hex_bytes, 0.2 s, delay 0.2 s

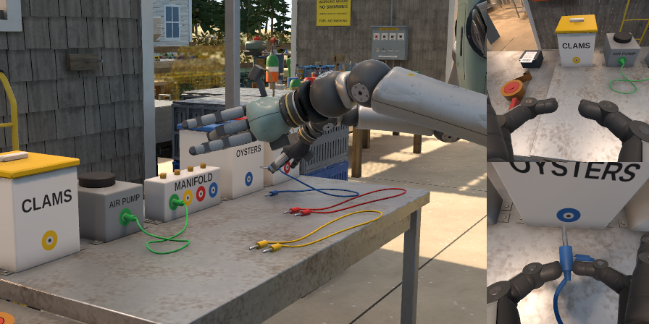R 96 394 2102, -55 71 43, 49 -14 86, 10, tips 0 -15 129, 23 89 140, 0 12 131, -23 89 140. L -47 185 1269, -84 39 39, 47 14 87, 22, tips 0 21 129, 23 -99 132, 0 -19 131, -23 -100 131. Base. Camera 1286, 0 17 98, 100 0 0

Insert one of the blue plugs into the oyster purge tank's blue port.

80F80B823800800800FFF8007E780D800800800800833827800800800800800800800800800D44800800800800800800800800800800800800800800800
